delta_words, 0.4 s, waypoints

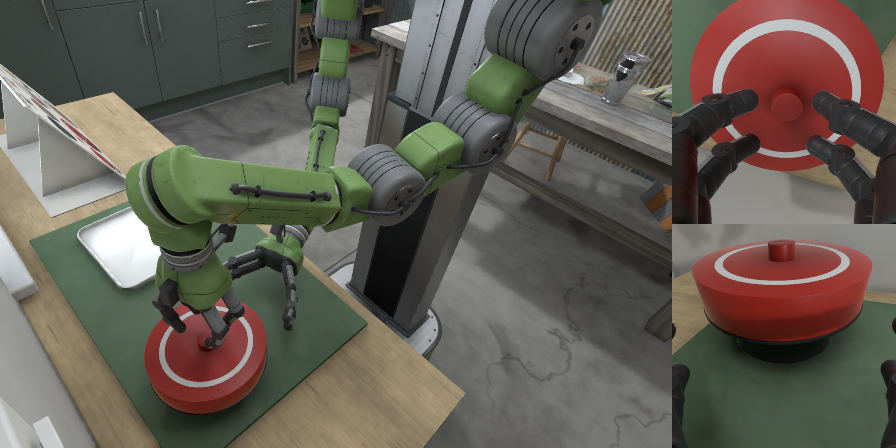R -92 618 442, -41 21 -89, -91 0 42, 126, tips 18 -81 143, 18 81 143, -18 81 143, -18 -81 143. L -141 535 341, 0 100 0, 91 0 -42, 35, tips 18 26 147, 18 -25 147, -18 -25 147, -18 25 147. Base. Camera 691, 7 68 73, 99 -11 0

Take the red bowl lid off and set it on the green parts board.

R right 0i500500500m500500500r500500500 L down 39 near 1 tipaway 0 open 1i500500500m500500500r500500500 B500500500
